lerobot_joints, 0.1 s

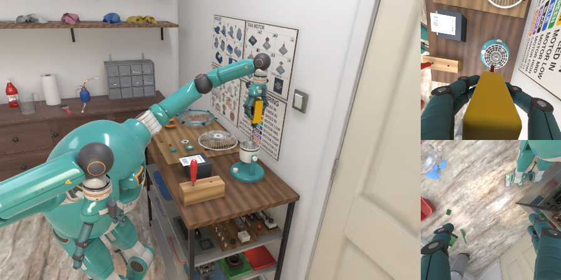R joints 45 111 12 112 127 -115 -49, 323 -380 276, -12 0 -99, 0 100 0, 126, tips 0 -75 146, 12 74 147, -12 74 147. L joints 145 83 -96 62 -72 116 60, 511 447 342, -2 -1 -100, 64 77 -2, 36, tips 0 27 145, 12 -25 146, -12 -27 147. Torso joints 401. Base. Camera 749 -791 821, -31 84 -44, 93 36 3
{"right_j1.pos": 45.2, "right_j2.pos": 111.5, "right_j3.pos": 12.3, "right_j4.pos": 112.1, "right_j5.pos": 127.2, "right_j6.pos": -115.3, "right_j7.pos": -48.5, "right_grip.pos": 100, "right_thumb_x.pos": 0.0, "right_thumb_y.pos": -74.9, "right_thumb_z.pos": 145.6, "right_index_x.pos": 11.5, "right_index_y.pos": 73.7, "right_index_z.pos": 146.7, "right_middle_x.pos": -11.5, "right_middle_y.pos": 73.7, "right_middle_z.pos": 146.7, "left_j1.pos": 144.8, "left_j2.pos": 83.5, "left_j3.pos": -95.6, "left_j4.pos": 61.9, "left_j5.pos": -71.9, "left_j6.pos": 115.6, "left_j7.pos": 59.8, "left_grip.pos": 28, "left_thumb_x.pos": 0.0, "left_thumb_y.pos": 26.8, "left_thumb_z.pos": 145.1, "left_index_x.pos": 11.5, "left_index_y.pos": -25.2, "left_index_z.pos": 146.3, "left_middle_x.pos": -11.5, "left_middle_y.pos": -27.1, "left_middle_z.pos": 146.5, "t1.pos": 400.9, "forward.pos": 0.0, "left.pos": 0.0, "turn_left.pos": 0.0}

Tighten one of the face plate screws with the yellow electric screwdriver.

{"right_j1.pos": 45.2, "right_j2.pos": 111.1, "right_j3.pos": 12.3, "right_j4.pos": 112.2, "right_j5.pos": 127.1, "right_j6.pos": -115.4, "right_j7.pos": -48.3, "right_grip.pos": 100, "right_thumb_x.pos": 0.0, "right_thumb_y.pos": -74.9, "right_thumb_z.pos": 145.6, "right_index_x.pos": 11.5, "right_index_y.pos": 73.6, "right_index_z.pos": 146.8, "right_middle_x.pos": -11.5, "right_middle_y.pos": 73.6, "right_middle_z.pos": 146.8, "left_j1.pos": 144.0, "left_j2.pos": 81.6, "left_j3.pos": -97.3, "left_j4.pos": 55.8, "left_j5.pos": -73.7, "left_j6.pos": 114.5, "left_j7.pos": 54.3, "left_grip.pos": 17, "left_thumb_x.pos": 0.0, "left_thumb_y.pos": -1.6, "left_thumb_z.pos": 133.3, "left_index_x.pos": 11.5, "left_index_y.pos": -3.4, "left_index_z.pos": 139.0, "left_middle_x.pos": -11.5, "left_middle_y.pos": -3.5, "left_middle_z.pos": 139.1, "t1.pos": 401.7, "forward.pos": 0.0, "left.pos": 0.0, "turn_left.pos": 0.0}
